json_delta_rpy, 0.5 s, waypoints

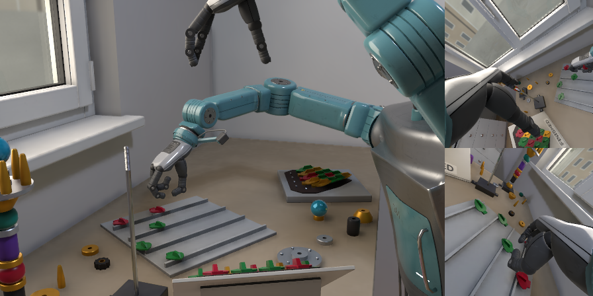R 690 -166 75, 4 9 -99, 79 61 9, 9, tips 18 30 106, 18 64 108, 6 43 74. L 561 87 416, 0 0 -100, -100 0 0, 96, tips 15 12 123, 21 -106 124, 4 -106 125. Base. Camera 618 846 464, -5 -96 -26, -100 6 -1

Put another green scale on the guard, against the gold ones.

{"right": {"position": {"x": 35.3, "y": 16.2, "z": -39.2}, "rotation": {"roll": -0.3, "pitch": -0.4, "yaw": -4.9}, "grip": 0.10, "thumb": {"thumb_x": -0.4, "thumb_y": -0.7, "thumb_z": 0.9}, "index": {"index_x": 0.2, "index_y": 0.0, "index_z": -0.1}, "middle": {"middle_x": 0.0, "middle_y": 0.0, "middle_z": 0.1}}, "left": {"position": {"x": 0.1, "y": -0.1, "z": -0.3}}, "base": {"forward": -0.2, "left": 0.4, "turn_left": 0.0}}
